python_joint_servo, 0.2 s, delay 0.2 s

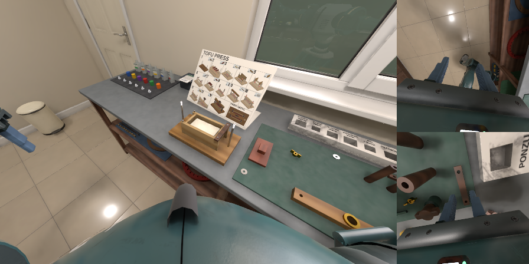R joints 86 93 -98 47 -81 81 -96, 239 -772 71, 1 0 -100, 75 -66 1, 30. L joints 138 91 -118 116 -81 108 52, 328 429 218, -1 -1 -100, 42 -91 0, 60. Torso joints 351. Base. Camera 109 -6 480, 69 -6 -72, -8 -100 0
right.servo_j([1.494, 1.629, -1.715, 0.812, -1.405, 1.408, -1.677])
right.gripper.move(0.030)
left.servo_j([2.401, 1.584, -2.053, 2.019, -1.415, 1.889, 0.902])
left.gripper.move(0.060)
torso.move(0.351)
base.move(0.000, 0.000, 0.000)

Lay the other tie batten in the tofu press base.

right.servo_j([1.485, 1.625, -1.725, 0.808, -1.391, 1.398, -1.682])
